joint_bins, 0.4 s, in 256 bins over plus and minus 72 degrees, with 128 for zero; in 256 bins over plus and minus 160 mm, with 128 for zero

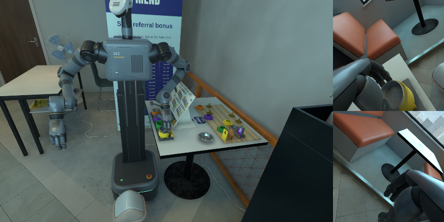R joints -37 47 -3 129 26 -47 18, 374 -369 870, -1 -2 -100, 100 9 -1, 34, tips 17 22 123, 26 72 125, 6 72 124, -13 40 67. L joints -45 52 -39 132 -36 -47 78, 243 213 822, -1 -3 -100, -99 -11 1, 57, tips 16 -7 123, 27 -81 125, 6 -80 125, -14 -43 56. Torso joints 747. Base. Camera 1183 -6 1484, -85 21 -48, 21 98 5

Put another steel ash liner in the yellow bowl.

128 128 128 128 128 128 128 92 128 128 128 128 128 128 128 128 128 128 128 128 125 131 130 135 130 125 126 164 129 130 128 128 125 128 128 125 128 128 128 128 128 128 128 128
